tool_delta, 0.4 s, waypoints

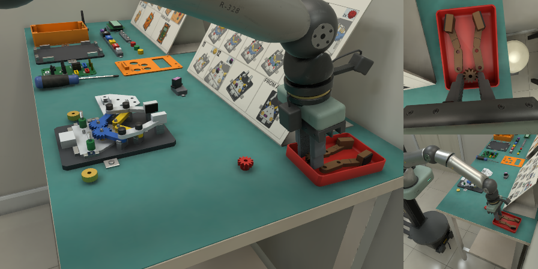R 194 335 490, 23 97 9, 36 0 -93, 25. Camera 363, 1 52 85, 100 -3 0

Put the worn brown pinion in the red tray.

R500500501500500500515
